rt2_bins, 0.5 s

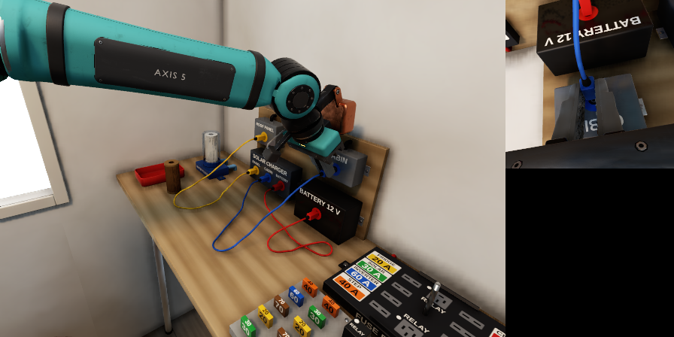R 757 102 175, 55 20 -81, -35 94 0, 13. Camera 441 -390 436, 26 86 -43, 96 -27 3

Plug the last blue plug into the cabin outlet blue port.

0 138 132 128 128 128 128 254
